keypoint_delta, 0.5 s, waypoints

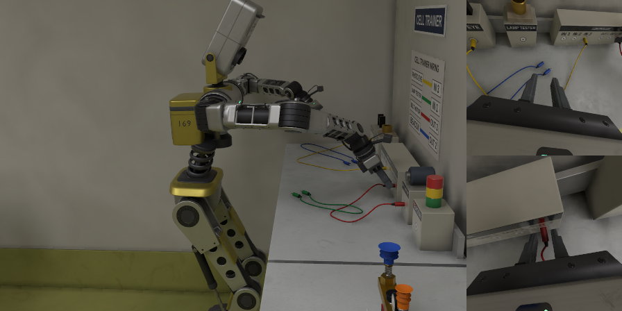R 480 546 1514, 56 82 -8, -15 0 -99, 28. L 367 447 1962, 63 70 -34, -47 0 -88, 28. Base. Camera 600, -1 27 96, 100 5 0

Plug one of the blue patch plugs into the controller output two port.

R492479498500499502500499502 L511510503487503490494503486 B500500500
